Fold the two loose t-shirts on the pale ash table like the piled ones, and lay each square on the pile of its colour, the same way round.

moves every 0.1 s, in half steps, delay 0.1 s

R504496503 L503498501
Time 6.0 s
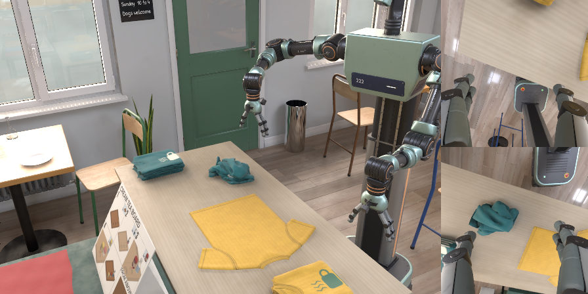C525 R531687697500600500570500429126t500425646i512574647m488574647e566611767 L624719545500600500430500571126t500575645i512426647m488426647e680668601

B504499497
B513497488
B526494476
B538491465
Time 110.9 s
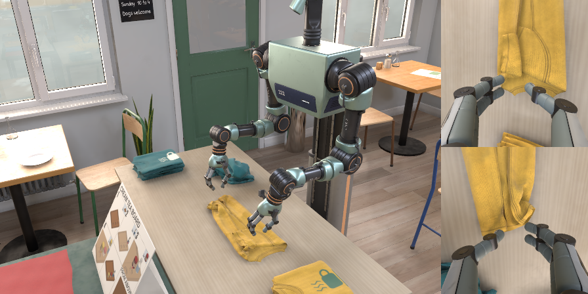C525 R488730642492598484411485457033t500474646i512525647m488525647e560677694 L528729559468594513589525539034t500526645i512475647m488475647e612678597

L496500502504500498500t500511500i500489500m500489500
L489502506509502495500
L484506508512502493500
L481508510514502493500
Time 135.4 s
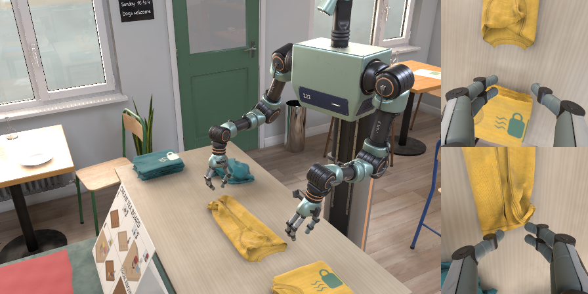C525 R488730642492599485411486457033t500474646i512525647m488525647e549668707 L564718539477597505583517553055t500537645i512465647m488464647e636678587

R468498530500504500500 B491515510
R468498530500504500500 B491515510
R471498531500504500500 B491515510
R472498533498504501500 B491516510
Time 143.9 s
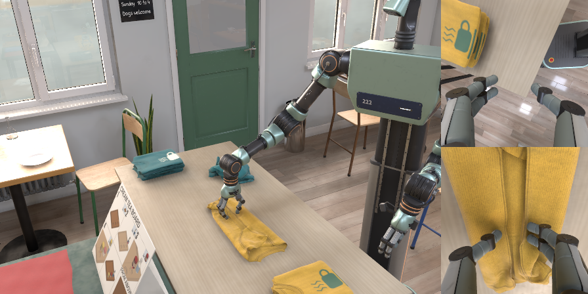C525 R503750617499600499412499453044t500469646i512530647m488530647e566665659 L631718517476597501572517567055t500537645i512465647m488464647e692678578

Rt500496500m500505500
Rt500494500i500506500m500506500
Ri500505500
Rt500494500i500506500m500506500
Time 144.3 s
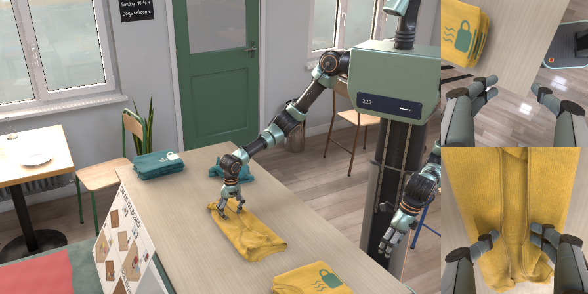C525 R503750617499600499412499453054t500464645i512535646m488535647e566665659 L631718517476597501572517567055t500537645i512465647m488464647e692678578

hold
Rt500495500i500505500m500506500
Ri500504500
Rt500495500i500505500m500505500
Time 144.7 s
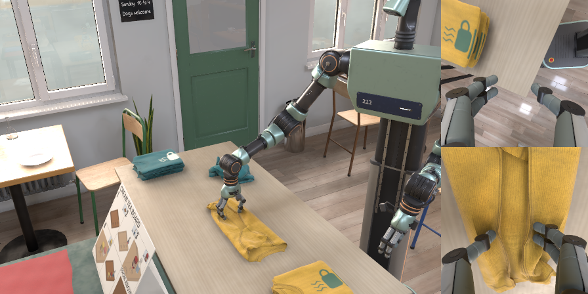C525 R503750617499600499412499453064t500459645i512540646m488540647e566665659 L631718517476597501572517567055t500537645i512465647m488464647e692678578

Rm500504499
Rt500495499i500502500m500505499
Ri500499500
Rt500496499i500501500m500501500
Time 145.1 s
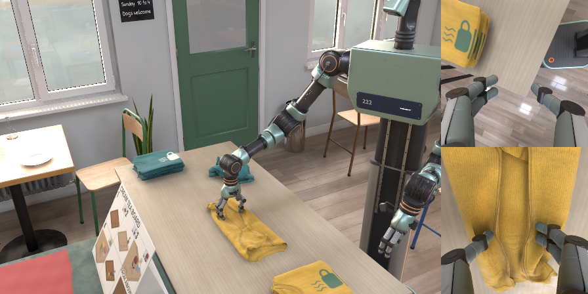C525 R503750617499600499412499453072t500455645i512542646m488545646e566665659 L631718517476597501572517567055t500537645i512465647m488464647e692678578

Rt500498500m500499501
Rt500499501i500503500m500500501
R503498501502500499500t500501501
Rt500499501i500504500m500503500
R502498499500500500500
Ri500503500
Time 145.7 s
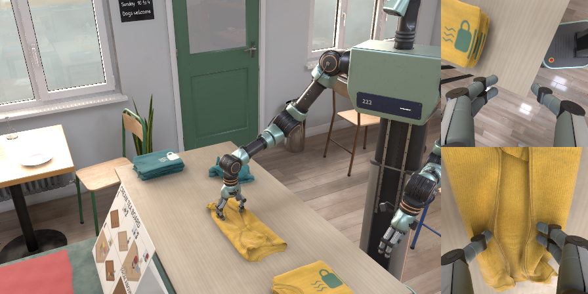C525 R503750617499600500412499453076t500453646i512545646m488546646e566665659 L631718517476597501572517567055t500537645i512465647m488464647e692678578

Ri500503500m500502500
Rt500497500i500505500m500504500
Ri500505500m500504500
R503498501t500496499m500504500
Ri500503500
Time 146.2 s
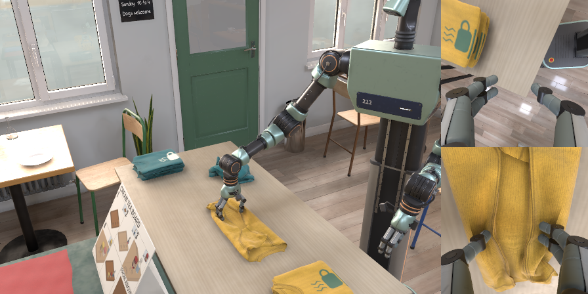C525 R503750617499600500412499453082t500450646i512550646m488549646e566665659 L631718517476597501572517567055t500537645i512465647m488464647e692678578

Rt500498500
Ri500501500
Rt500501500
Rt500501500i500499500
Rt500503500i500498500m500498500
R503498501t500507500i500495500m500495500
R506498503500504500500t500509500i500493500m500493500
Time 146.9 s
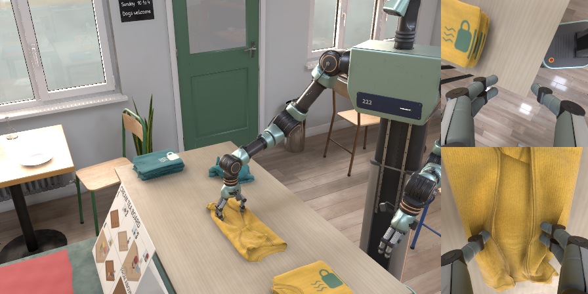C525 R503750617499600500412499453081t500451645i512550646m488549646e566665659 L631718517476597501572517567055t500537645i512465647m488464647e692678578

R513498507500506500500
R516498509500508500500t500503500
R518498509500510500500
R521498509500510500500t500502500i500497500m500496500
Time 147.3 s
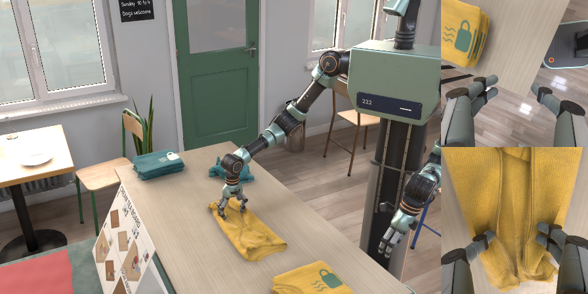C525 R505750619499600500409499458070t500458645i512545646m488544646e568666662 L631718517476597501572517567055t500537645i512465647m488464647e692678578

R521498509500510500500t500501500m500497500
R521500509500512500500
R521498509500512500500t500501500i500498500m500498500
R523498510500512500500
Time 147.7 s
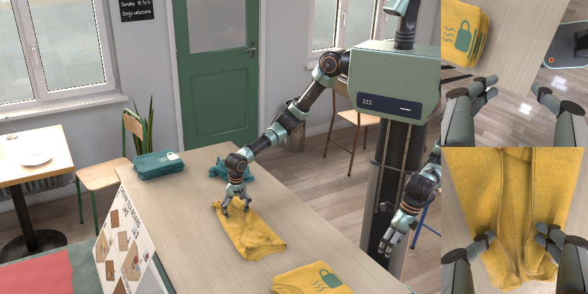C525 R509750620499600500406499466066t500459645i512543646m488542646e570666666 L631718517476597501572517567055t500537645i512465647m488464647e692678578

R526498511500512500500
R525498509500514500500
R527498508500514500500
R527498508500514500500i500499500
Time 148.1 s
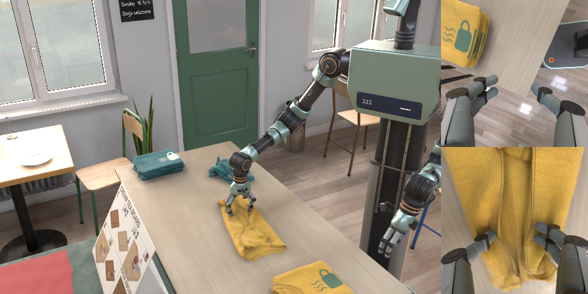C525 R514750622499600500403499475064t500460645i512542646m488541646e573666670 L631718517476597501572517567055t500537645i512465647m488464647e692678578

R529498507500514500500
R531498506500516500500m500499500
R531498506500516500500
R531500506499516498500
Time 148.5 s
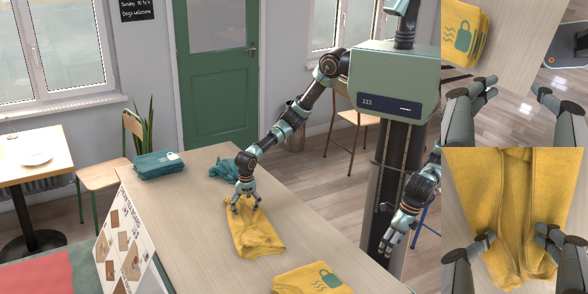C525 R519750624499600500401499484064t500460645i512542646m488541646e575666674 L631718517476597501572517567055t500537645i512465647m488464647e692678578

R531498504499516498500i500499500
R533498503500516500500
R534500505500516500500
R534498505500518500500
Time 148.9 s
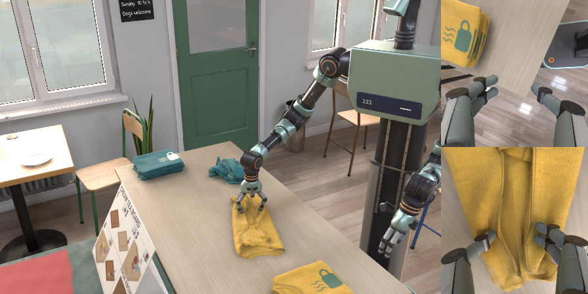C525 R526750624499600500400499497064t500460645i512541646m488541646e580666678 L631718517476597501572517567055t500537645i512465647m488464647e692678578

R533498503500516500500
R522498499500510500500
Rm500499500
hold
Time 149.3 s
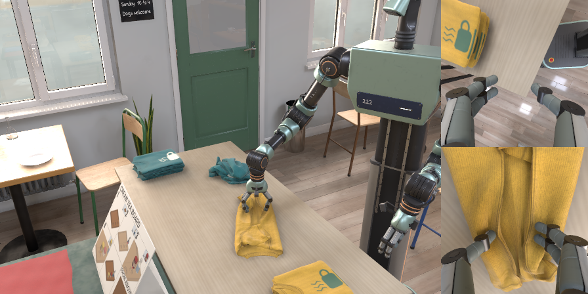C525 R530750625499600500400499505064t500460645i512541646m488541646e583667680 L631718517476597501572517567055t500537645i512465647m488464647e692678578

hold
hold
hold
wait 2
R515500499500508500500
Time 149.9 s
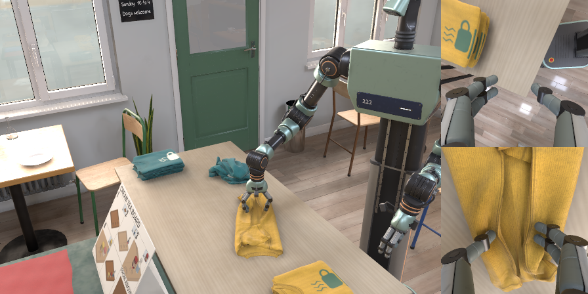C525 R530750625499600500400499505064t500460645i512541646m488540646e582667680 L631718517476597501572517567055t500537645i512465647m488464647e692678578

R529500498500516500500t500498500i500501500m500501500
R538498498500518500500t500496500i500502500m500503500
R538498500500518500500t500495500i500503500m500504500
R537498496500518500500t500493500i500505500m500506500
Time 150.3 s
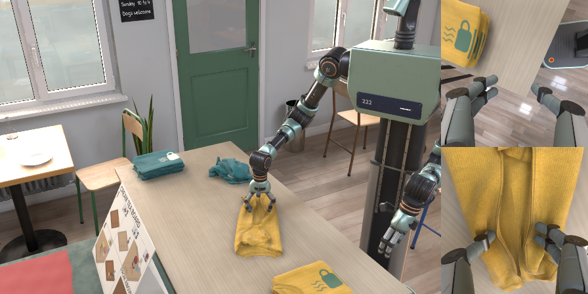C525 R534750624499600500401499513066t500459645i512542646m488541646e585667681 L630718517476597501572517567055t500537645i512465647m488464647e692678578

R536500495500518500500t500496500i500503500m500504500
R535500493500518500500t500495500i500505500m500505500
R535498493500520500500t500496500i500504500
R537498492500520500500t500495500i500505500m500505500
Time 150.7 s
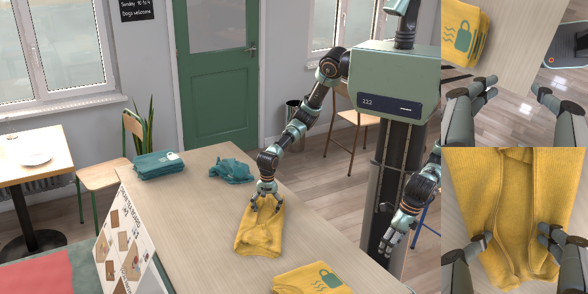C525 R542750623499600500404499528078t500453645i512548646m488548646e592669682 L631718517476597501572517567055t500537645i512465647m488464647e692678578

R534498491500518500500t500494500i500505500m500504500
R536498490500518500500t500494500i500503500
R535498488500518500500t500494500
R534500487500518500500
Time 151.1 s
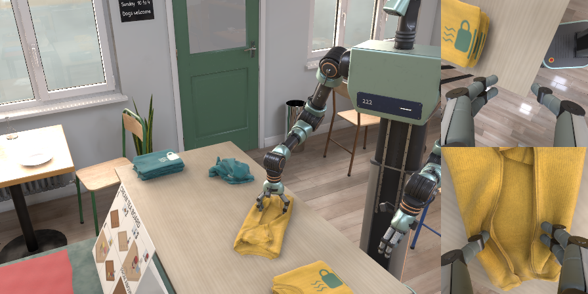C525 R549750621499600500409499541088t500447645i512552646m488552646e598670681 L631718517476597501572517567055t500537645i512465647m488464647e692678578

R532500488500518500500
R532500488500518500500
R533498485500518500500
R530498484500518500500t500499500
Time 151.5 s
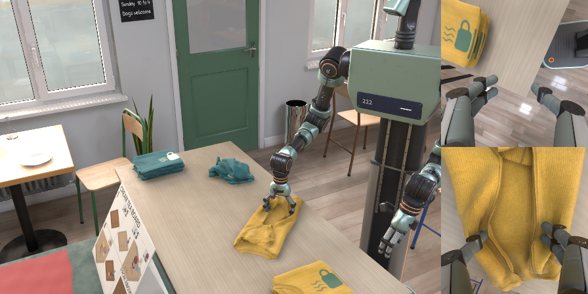C525 R556750618499600501415499552090t500445645i512552646m488552646e604672678 L631718517476597501572517567055t500537645i512465647m488464647e692678578

R527500483500516500500
R518500491500510500500t500501500
R509498495
R503498501t500501500
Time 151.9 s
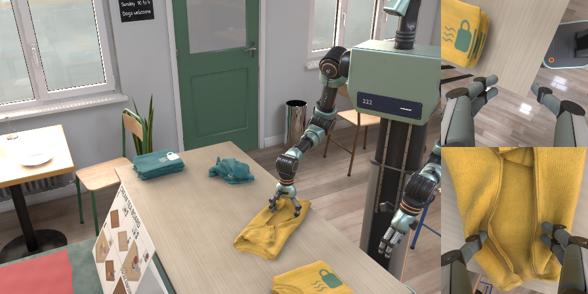C525 R560750615499600501420499560090t500445645i512552646m488552646e608673676 L631718517476597501572517567055t500537645i512465647m488464647e692678578

Rt500501500
hold
Rt500501500
R507498496500504500500t500499500i500501500m500501500
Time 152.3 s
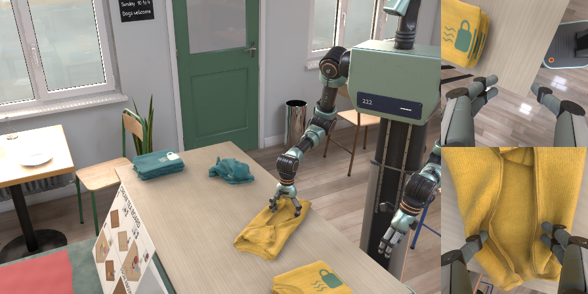C525 R560750615499600501420499560089t500446645i512552646m488552646e608673676 L631718517476597501572517567055t500537645i512465647m488464647e692678578

R517498489500510500500
R523498483500516500500t500499500
R526500482500518500500
R526500482500516500500
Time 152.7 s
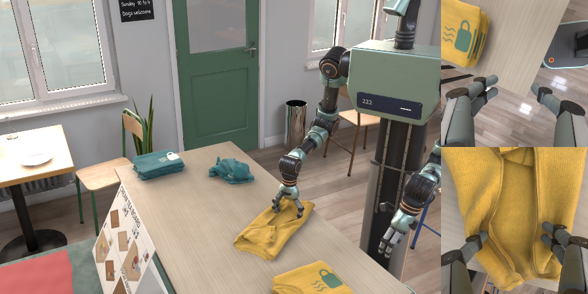C525 R564750612500600501426499567091t500446645i512553646m488553646e612674672 L631718517476597501572517567055t500537645i512465647m488464647e692678578

R525498480500516500500
R524498481500516500500
R522498482500516500500
R520500483500514500500
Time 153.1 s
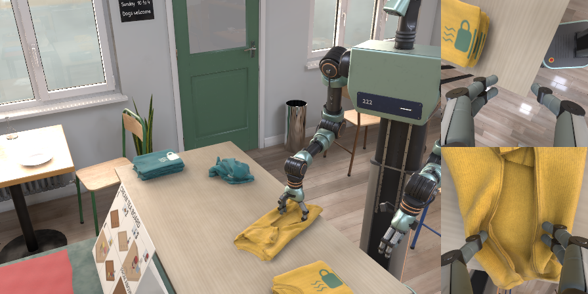C525 R568750608500600501434499575091t500446645i512553646m488553646e618675668 L631718517476597501572517567055t500537645i512465647m488464647e692678578

R519500481500514500500
R519500481500514500500
R517498482500514500500
R516498483498512501500
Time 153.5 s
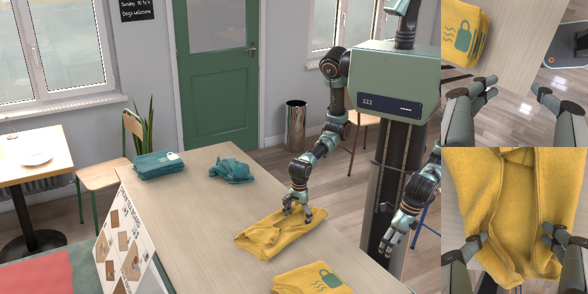C525 R572750604500600501442499581091t500446645i512553646m488553646e622676663 L631718517476597501572517567055t500537645i512465647m488464647e692678578

R516498483498512501500
R514500484500512500500
R514500484500512500500
R512498485500510500500
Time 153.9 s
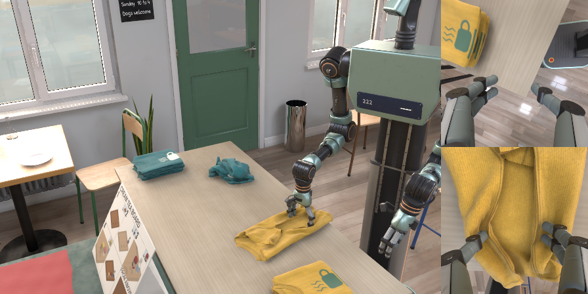C525 R575750600500600501449499586091t500446645i512553646m488553646e626676659 L631718517476597501572517567055t500537645i512465647m488464647e692678578

R512498485500510500500
R509498486500510500500
R509500486500510500500
R509500491500508500500
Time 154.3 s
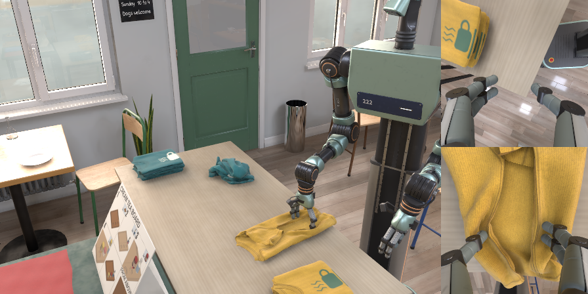C525 R576750597500600501456499590091t500446645i512553646m488553646e628676655 L631718517476597501572517567055t500537645i512465647m488464647e692678578

R511500494500508500500
R510498497500508500500
hold
hold
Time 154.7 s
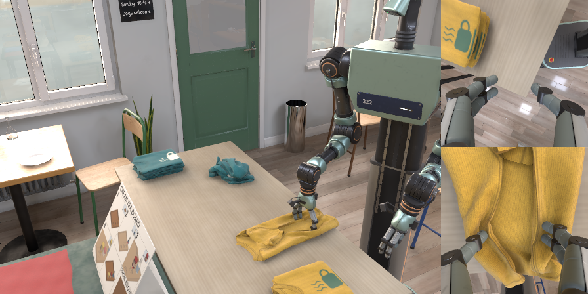C525 R578750596500600501460499592091t500445645i512553646m488553646e629675654 L631718517476597501572517567055t500537645i512465647m488464647e692678578

hold
hold
hold
R499500503
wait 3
